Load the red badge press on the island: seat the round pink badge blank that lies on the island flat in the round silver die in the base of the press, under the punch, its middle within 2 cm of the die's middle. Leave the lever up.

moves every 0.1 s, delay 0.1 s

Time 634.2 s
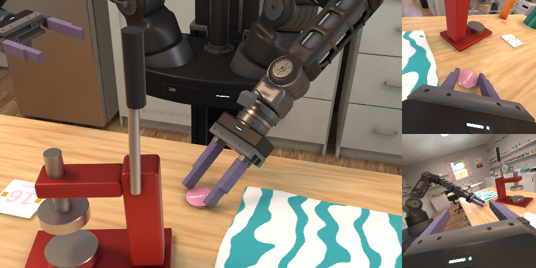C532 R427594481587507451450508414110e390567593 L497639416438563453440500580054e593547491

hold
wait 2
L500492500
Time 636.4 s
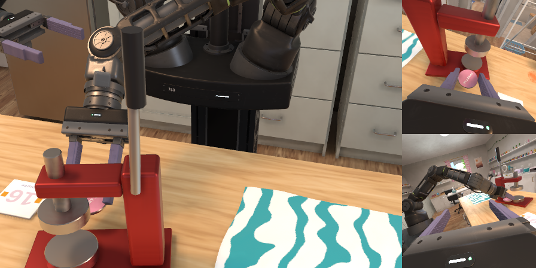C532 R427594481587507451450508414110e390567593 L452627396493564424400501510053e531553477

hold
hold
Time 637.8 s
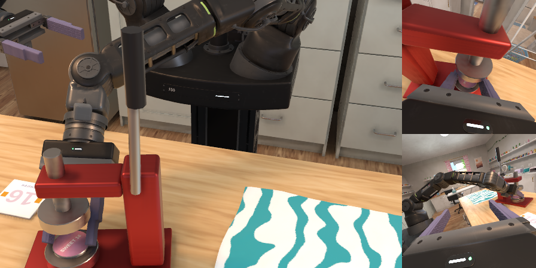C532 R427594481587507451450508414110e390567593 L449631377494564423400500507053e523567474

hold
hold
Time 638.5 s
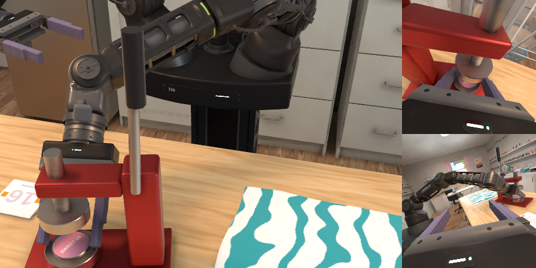C532 R427594481587507451450508414110e390567593 L449631377494563423400500507069e523567474

hold
L502497505
L502494512
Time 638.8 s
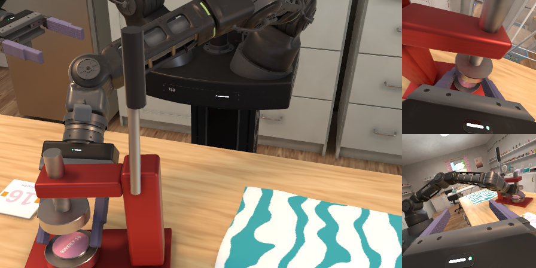C532 R427594481587507451450508414110e390567593 L449631377494563423400500507068e523567474

L503489521
L503484529501500500500
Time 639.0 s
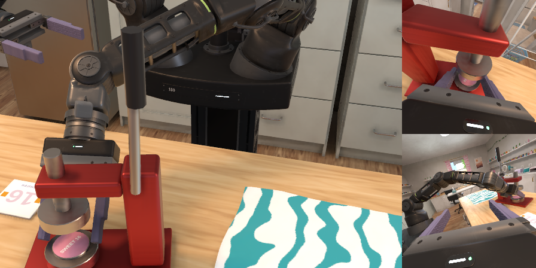C532 R427594481587507451450508414110e390567593 L449630379494563423400500507068e524565474

L504478535503500500500
L504474540507499500500
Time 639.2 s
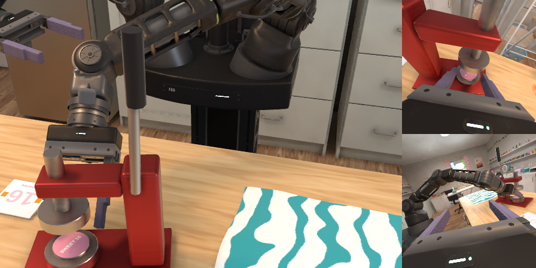C532 R427594481587507451450508414110e390567593 L450626385494564423400500508068e527560475

L504472539510499499500
L503472535511500499500
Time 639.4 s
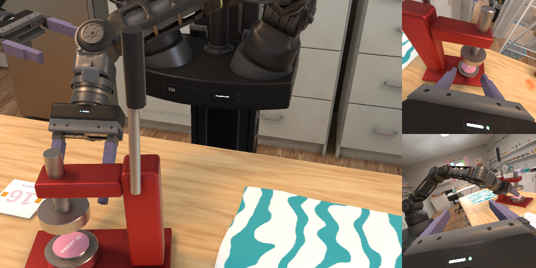C532 R427594481587507451450508414110e390567593 L450621394494567426400499507068e530554477

L503477529509500499500
L503482521505499499500
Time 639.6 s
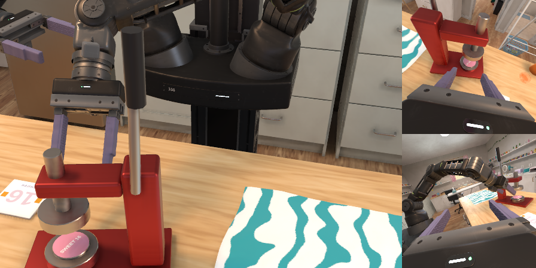C532 R427594481587507451450508414110e390567593 L451615402495572431400499507068e532549479

L502489513503500500500
L501495506
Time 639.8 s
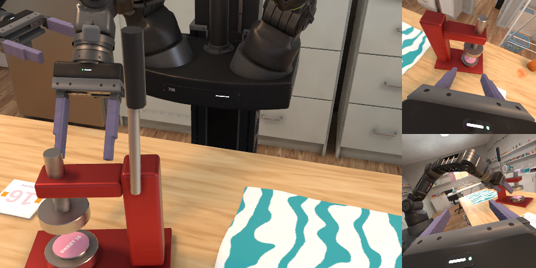C532 R427594481587507451450508414110e390567593 L451611406495575434400500507068e533547481

hold
hold
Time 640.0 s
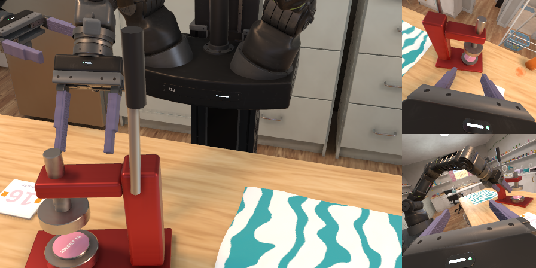C532 R427594481587507451450508414110e390567593 L451610408495576435400499507068e534546481

hold
hold
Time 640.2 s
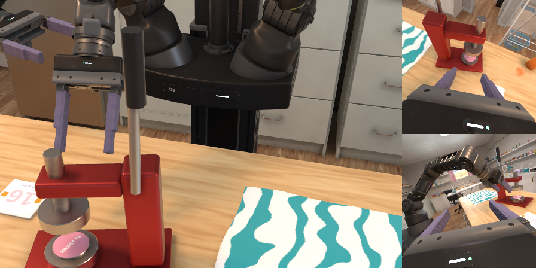C532 R427594481587507451450508414110e390567593 L451610408495576435400499507068e534546481

hold
hold
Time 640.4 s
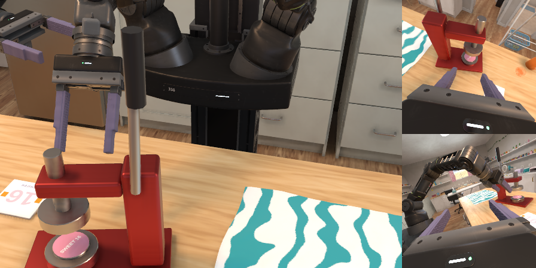C532 R427594481587507451450508414110e390567593 L451610408495576435400500507068e533546481

hold
hold
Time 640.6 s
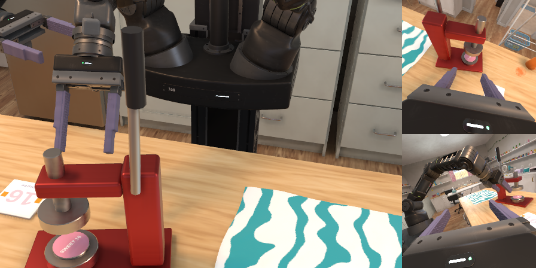C532 R427594481587507451450508414110e390567593 L451610408495576435400500507068e533546481

hold
hold
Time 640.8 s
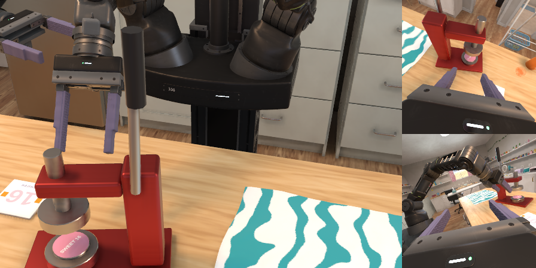C532 R427594481587507451450508414110e390567593 L451610408495576435400500507068e533546481

done
